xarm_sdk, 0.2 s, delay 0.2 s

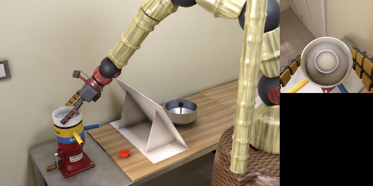R 593 539 1035, 31 63 -71, 89 -45 0, 114. Camera -569 737 1656, 82 -37 -43, -43 -90 -3
arm.set_servo_cartesian([593.3, 539.2, 1035.4, -179.8, -44.4, 63.3])
arm.set_gripper_position(737)

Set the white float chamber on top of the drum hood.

arm.set_servo_cartesian([592.7, 538.7, 1022.5, -179.9, -44.5, 63.3])
arm.set_gripper_position(699)
